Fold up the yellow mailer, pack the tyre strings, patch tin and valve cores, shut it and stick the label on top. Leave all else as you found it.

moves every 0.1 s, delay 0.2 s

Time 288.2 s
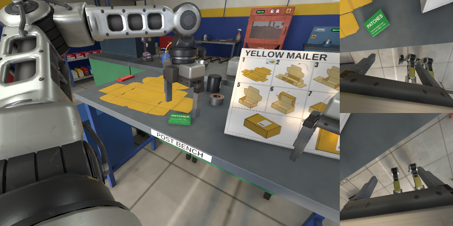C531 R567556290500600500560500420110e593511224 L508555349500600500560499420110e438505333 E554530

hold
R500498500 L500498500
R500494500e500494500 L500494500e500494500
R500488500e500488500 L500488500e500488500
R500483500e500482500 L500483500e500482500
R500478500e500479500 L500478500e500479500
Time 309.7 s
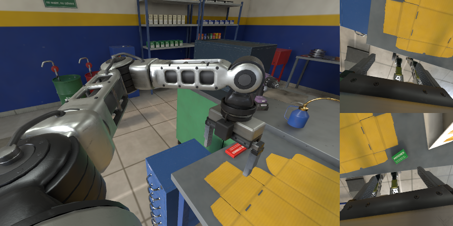C531 R602577234500600500559500419110e607530163 L536578323500600500559500419110e468531348 E554530

hold
hold
hold
E496501
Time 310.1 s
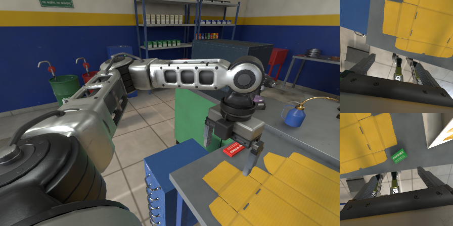C531 R601577234500600500559500419110e607530162 L536578323500600500560500420110e469531348 E554530

E478508
E449518
E414530
E385540
E368546
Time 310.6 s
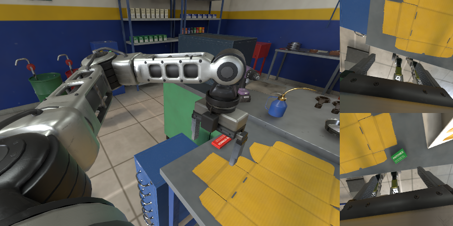C533 R600577246500600500568500427110e614529176 L525577327500600500569500427110e455530344 E547533

E365547
E378543
E404534
E440521
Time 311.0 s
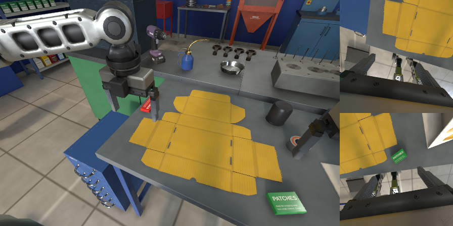C544 R576572296500600500596500473110e624525243 L470573326500600500596500474110e401526304 E516544

hold
hold
hold
hold
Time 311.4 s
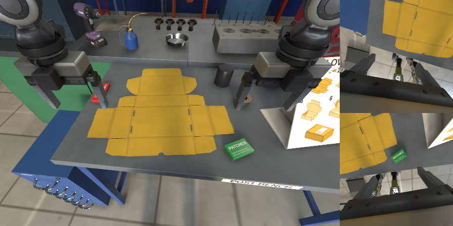C549 R556571315500600500600500499110e616523276 L446571315500600500600500500110e385524276 E500549

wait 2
R498509512501500500460 L498510513501500500460
R495518525502499500460 L495521528503499500460
R494525536503499500460 L494529538504499500460
R493527540504499500460 L493532542504499500460
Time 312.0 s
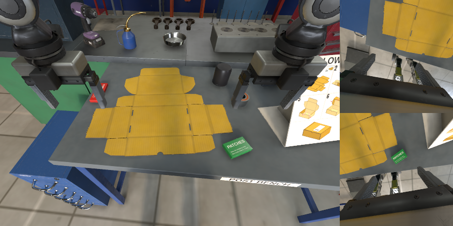C549 R555572317500600501600500500110e615524279 L445572317500600501600500501103e385525277 E500549

R493528541505499500460 L493533543504499500460
R492528542505499500460 L492533544505499500467
R492529542504499500470e480509519 L492533545505500500500e514510515
R493529542504499500500 L493533545505500501500
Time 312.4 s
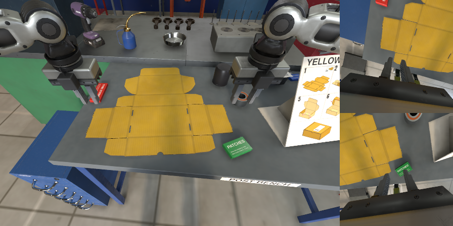C549 R552583333500600505600500502030e609528286 L442585334500600506600500502023e389530281 E500549

R493528542505499500500 L493533544505499501500
R493529542505499500500 L493533544505499500500
R492528542505499501500 L492533544506499500500
R492528542505499501500 L493532543506499500500
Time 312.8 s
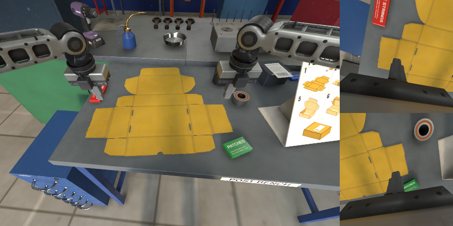C549 R548595351500599511600500503000e599533294 L439599353499599512600500503000e396535289 E500549

R492528542505499500500 L494528538504499500500
R492527541504499500500 L495522530503499500500
R493523535504499500500 L497512517503500500500
R495518527
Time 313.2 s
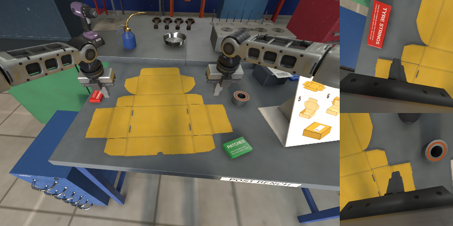C549 R545608368499599517600500504000e586541301 L436613371499598518600500505000e407543296 E500549

R497509516502500500500
R499503506
hold
hold
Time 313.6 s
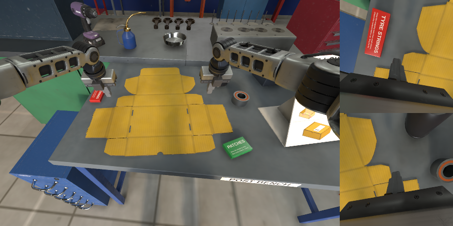C549 R543615380499598520600500505000e572546304 L435616375499598521600500505000e411545297 E500549

R497514500 L503514501
R495526501 L505527502
R495527500 L505527501e512510503
R498517500 L503517500
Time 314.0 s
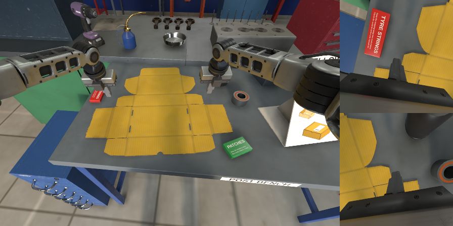C549 R543617380499598521600500505000e571547305 L435617375499598521600500505000e412546298 E500549

R499508500 L501507500
hold
hold
hold
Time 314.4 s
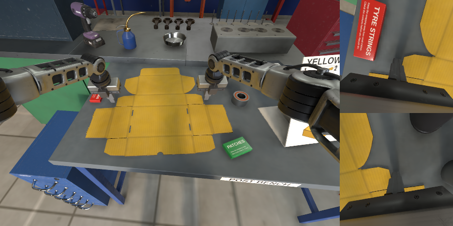C549 R541626380499598521600500505000e566552304 L436625376499598521600500505000e415550299 E500549

R496501500 L505503500
R493500501 L509502501
R493496501 L510499501
R497491501e503492501 L507494500
R498486500e507490501 L504486500
